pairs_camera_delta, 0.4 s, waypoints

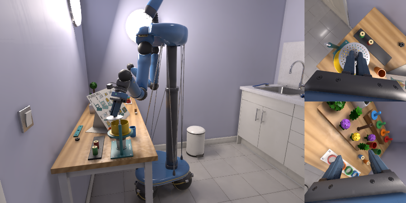R -336 -181 1947, -47 83 29, -82 -54 20, 70. L -211 68 987, -26 96 -13, -71 -10 70, 11. Base. Camera 526, -2 -97 -25

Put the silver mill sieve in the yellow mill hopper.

R: position x=+0 y=+0 z=+0 | L: position x=+26 y=+11 z=+2 rotation rx=+3.4 ry=-3.2 rz=+1.4 grip=-4 | base forward=+0 left=+0 turn_left=+0.0
